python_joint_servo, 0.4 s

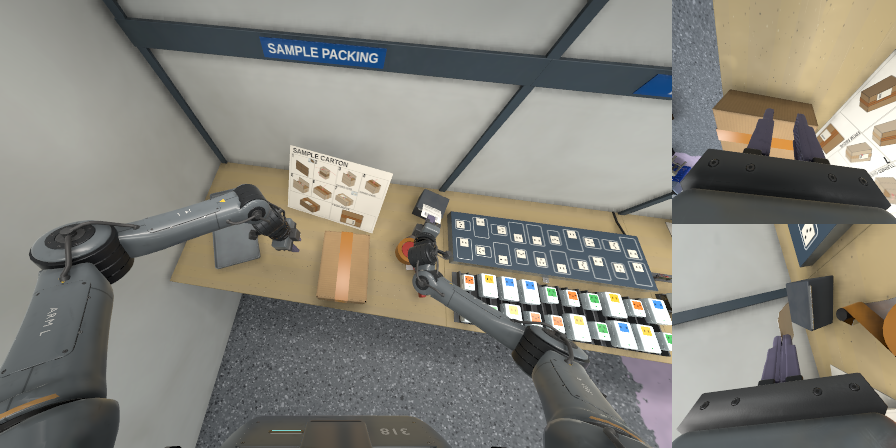R joints 20 38 -66 82 51 -47 -36, 566 -357 991, 80 -43 -43, -38 20 -91, 0. L joints 71 35 -101 90 -59 -8 46, 461 143 1008, -2 -20 -98, 100 -10 0, 30. Torso joints 656. Base. Head 0 67. Camera 218 0 1765, 39 0 -92, 0 -100 0
right.servo_j([0.344, 0.669, -1.160, 1.425, 0.886, -0.825, -0.630])
right.gripper.move(0.000)
left.servo_j([1.240, 0.616, -1.761, 1.578, -1.032, -0.135, 0.806])
left.gripper.move(0.030)
torso.move(0.656)
base.move(0.000, 0.000, 0.000)
head.move(0.001, 1.170)

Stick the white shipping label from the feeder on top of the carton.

right.servo_j([0.336, 0.625, -1.299, 1.614, 1.180, -0.873, -0.908])
left.servo_j([1.240, 0.615, -1.761, 1.576, -1.031, -0.136, 0.806])
